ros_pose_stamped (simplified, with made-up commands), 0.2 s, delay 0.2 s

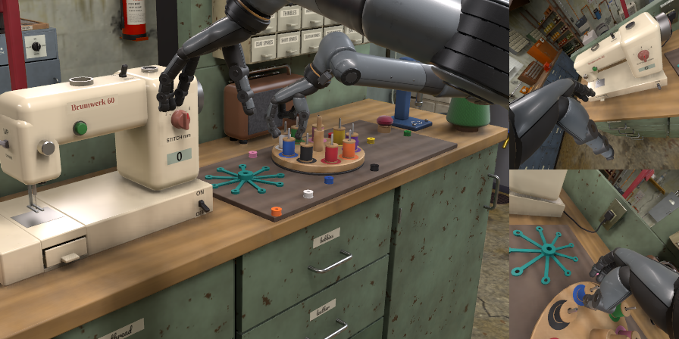R 674 -177 93, 1 -1 -100, 98 18 1, 37, tips 17 20 123, 26 73 124, 6 74 125, -13 40 66. L 529 356 295, 0 0 -100, -98 -21 0, 96, tips 17 13 122, 29 -106 123, 6 -107 125, -18 -107 121. Camera -10 1158 538, 47 -82 -34, -86 -50 1
right_pose: {position: {x: 0.6740, y: -0.1770, z: 0.0929}, orientation: {x: 0.642, y: 0.767, z: 0.000, w: 0.007}}
right_gripper: {position: 0.0369}
right_thumb: {thumb_x: 0.0168, thumb_y: 0.0202, thumb_z: 0.1231}
right_index: {index_x: 0.0260, index_y: 0.0735, index_z: 0.1244}
right_middle: {middle_x: 0.0056, middle_y: 0.0737, middle_z: 0.1249}
right_ring: {ring_x: -0.0131, ring_y: 0.0404, ring_z: 0.0662}
left_pose: {position: {x: 0.5290, y: 0.3555, z: 0.2953}, orientation: {x: -0.777, y: 0.629, z: -0.001, w: 0.002}}
left_gripper: {position: 0.0960}
left_thumb: {thumb_x: 0.0169, thumb_y: 0.0126, thumb_z: 0.1220}
left_index: {index_x: 0.0291, index_y: -0.1060, index_z: 0.1235}
left_middle: {middle_x: 0.0056, middle_y: -0.1069, middle_z: 0.1246}
left_ring: {ring_x: -0.0180, ring_y: -0.1070, ring_z: 0.1210}

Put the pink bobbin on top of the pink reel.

right_pose: {position: {x: 0.7224, y: -0.1808, z: 0.1226}, orientation: {x: 0.684, y: 0.730, z: 0.008, w: 0.011}}
right_gripper: {position: 0.0326}
right_thumb: {thumb_x: 0.0168, thumb_y: 0.0222, thumb_z: 0.1231}
right_index: {index_x: 0.0260, index_y: 0.0725, index_z: 0.1244}
right_middle: {middle_x: 0.0056, middle_y: 0.0707, middle_z: 0.1239}
right_ring: {ring_x: -0.0133, ring_y: 0.0405, ring_z: 0.0658}
left_pose: {position: {x: 0.5289, y: 0.3557, z: 0.2953}, orientation: {x: -0.777, y: 0.629, z: -0.001, w: 0.002}}
